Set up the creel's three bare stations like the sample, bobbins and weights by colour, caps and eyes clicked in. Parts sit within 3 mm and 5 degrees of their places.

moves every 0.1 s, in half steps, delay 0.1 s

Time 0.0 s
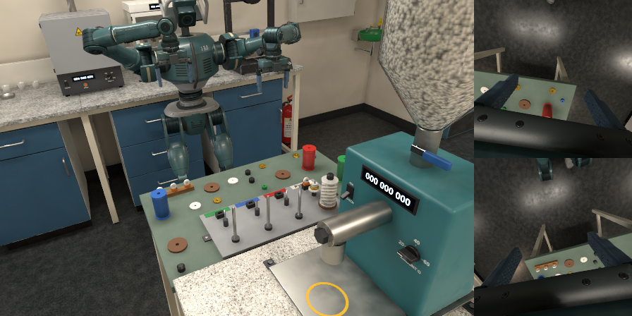C530 R435600575499600500594501533110e362557585 L534617589500600500594500535110e562573658

hold
B503499500
B510498501
B521496502
B532493504
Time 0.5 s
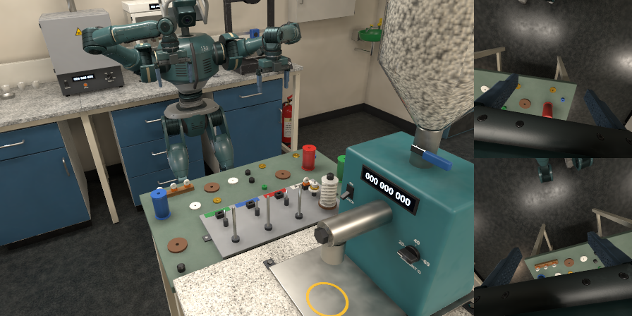C530 R435600573499600500594501534110e362557584 L535616587500600500594500535110e562573657

B542490505
B550489506
B557488506
B562487507
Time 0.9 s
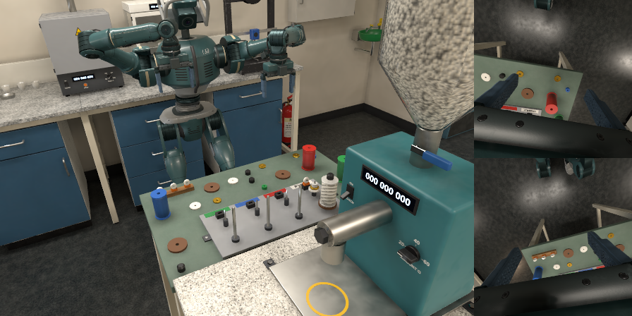C530 R440600551499600500594501535110e367557560 L539616567500600500593500536110e566573636

B566485507
B568485507
B569485507
B568485508
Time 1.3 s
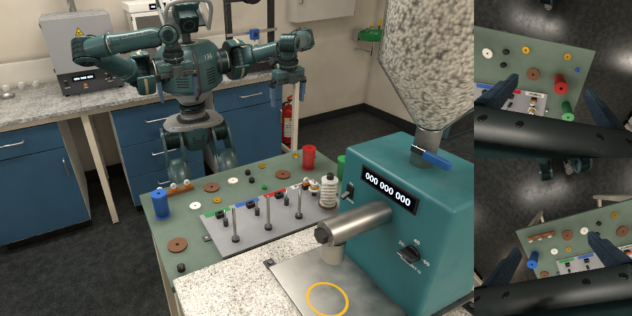C530 R446600526499600500593501537110e372557538 L545617544500600500592500538110e569573617

B565486508
B560487507
B552489505
B544490505
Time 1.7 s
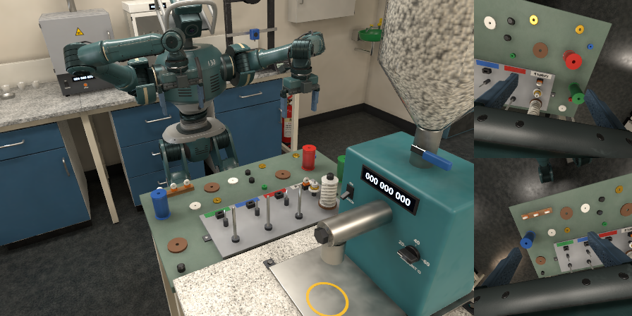C530 R453600499499600500592501539110e379557508 L551617519500600500592500540110e574573592

B536492504
B527494503
B516496501
hold
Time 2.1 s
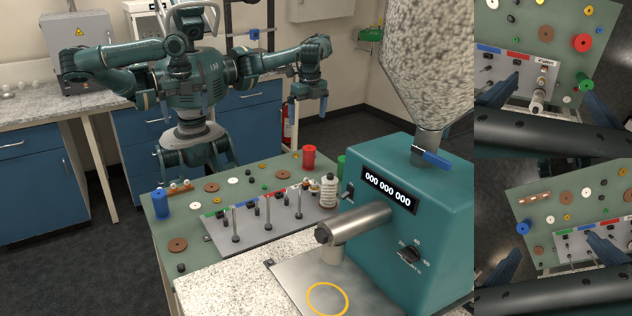C530 R457600485499600501592501540110e383557492 L555617506500600500591500541110e577573578

hold
hold
hold
hold
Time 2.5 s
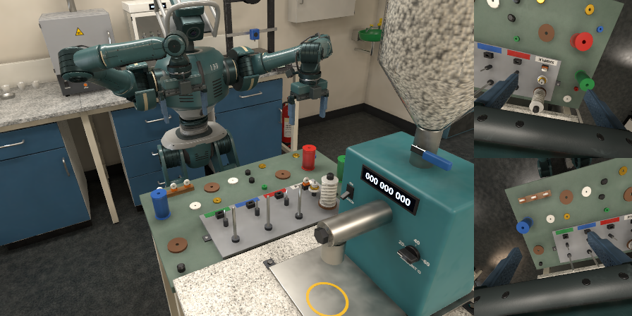C530 R456600485499600500592501540110e383557490 L555617506500600500591500541110e577573577

hold
hold
R497508503500508500460 L507506495500490500460
R493516505503516501460 L513512489503478501460
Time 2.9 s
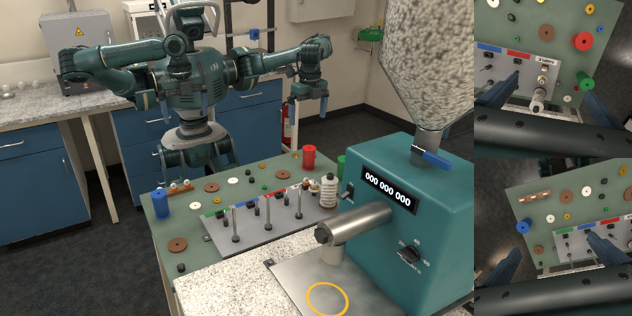C530 R456600485499600500592501539110e383557490 L555617506500600500591500541110e577573577

R488528508504526501460 L523522481503464503460
R483538512504534501460 L532530476504452505460
R478550516507544502460 L540538469506438506468
R474558518511552502460e471518502 L545542465507430508500
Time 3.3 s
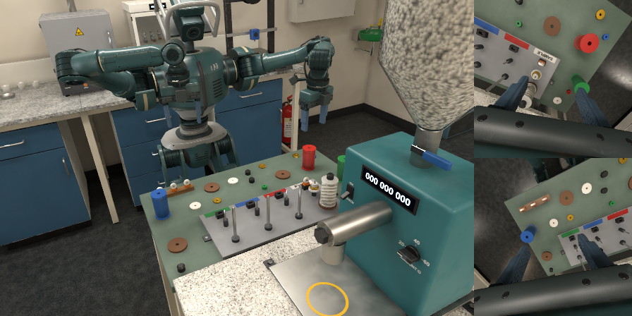C530 R453607487499600503598501520075e380559490 L560622502497600502576501565074e577575574

R473562518515558499460e465524502 L548546462508426510500
R473562518516558498461e459526504 L550548461508426512500
R473562518518558496500 L550548461505428515500
R474564518520556495500 L552548460503428516500
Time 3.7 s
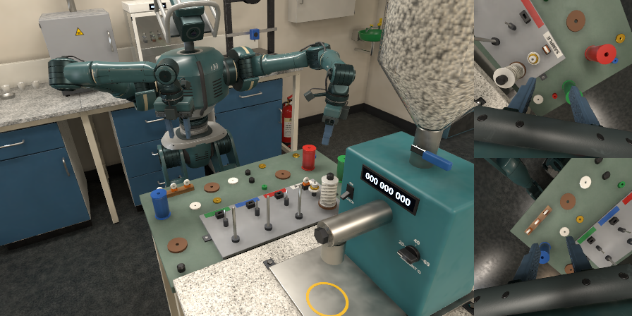C530 R448620491502599513598501479039e373563490 L570631494487599504532500595056e575579568

R474564518519556493500 L552548460502428516500
R472564516518556491500 L550550461500430519500
R471564515519556487500 L550552463497430520500
R473566514517554483500e431550537 L553554464492430520500
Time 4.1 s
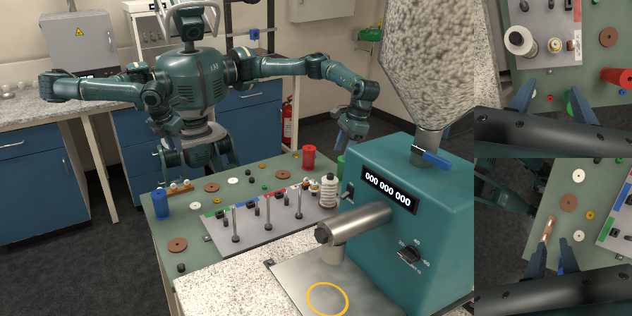C530 R442633494515596523582501442023e362572492 L581642486474596496481499598056e573586561

R473568514515552484500 L553558464490432519500
R475566513513550483500 L551562465488434519500
R477564512513546483500 L547566466487438517500
R480560509509538484500 L543568472488444513500
